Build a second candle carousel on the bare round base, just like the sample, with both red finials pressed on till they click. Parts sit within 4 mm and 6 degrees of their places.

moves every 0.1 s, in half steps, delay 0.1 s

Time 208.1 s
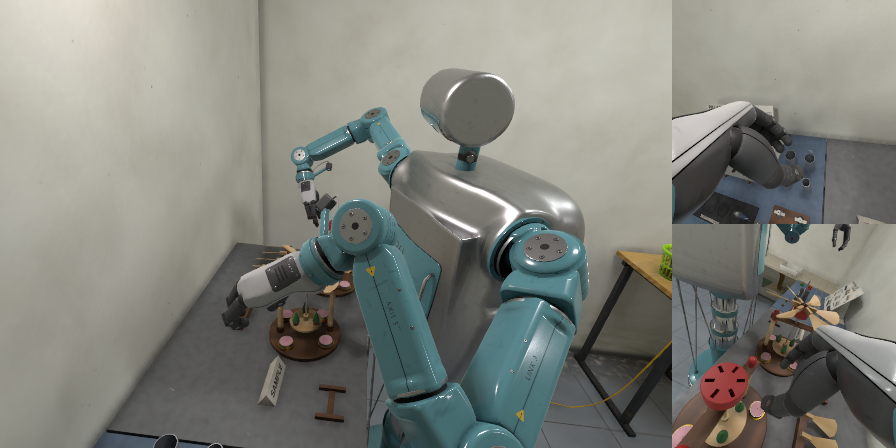C526 R492630522533594497489501401026t515518624i515573626m506544575e537552550 L478587355475588540585500553031t515477625i522431625m504430625e544594306

R462554485t500509500i500495500
R464556486501500503500t500499500i500498500
R465554485500500504500t500509498i501488497m500500498
R463554484500500504500t500502500i500498500m500499500
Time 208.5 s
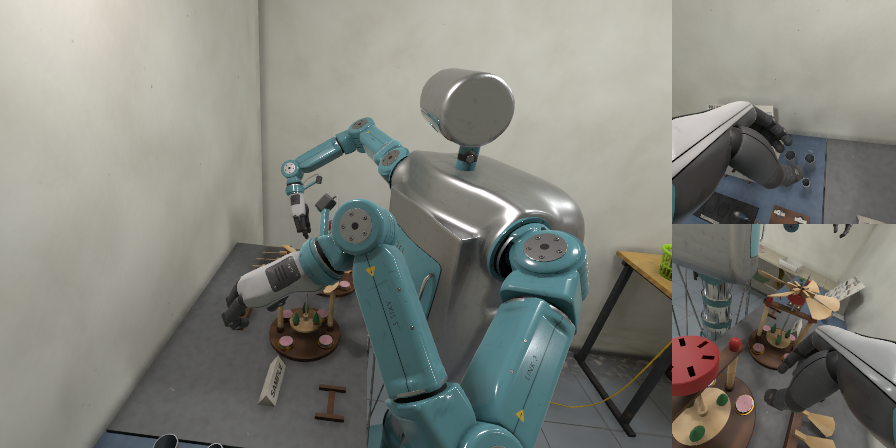C526 R485640519532595497489501401017t515523624i515566625m506544574e530558549 L478587356475588540585500553031t515477625i522431625m504430625e544594306

R461554484500498504500t500504500
R461552484501498505500t500503500i500499500
R459550483t501516496i502485495m500500497
R457550482501500503500t500502500i500499500m500501500
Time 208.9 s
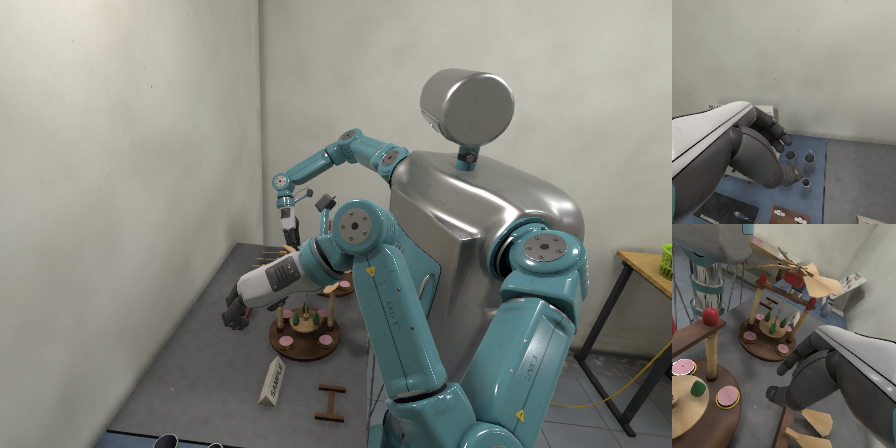C526 R476653515530595497490500401003t515532623i516557624m506543574e519570546 L478587356475588540585500553031t515477625i522431625m504430625e544594306

R456550484500498504500t500496501i499507502
R456548484501498505500
R457548482
R457548482500500504500
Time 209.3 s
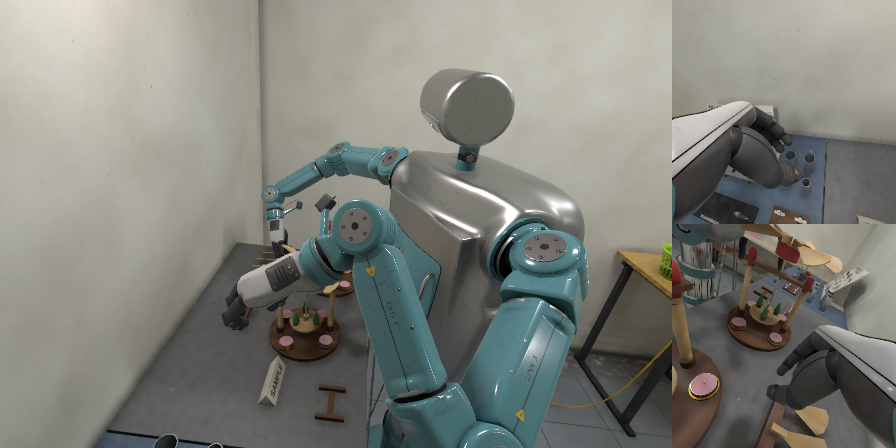C526 R466664511528596498491500400010t515529624i515564626m506544574e511581539 L478587356475588540585500553031t515477625i522431625m504430625e544594306

R459550483500500504500
R462548485502498504500
R464544486502498504500
R469536489
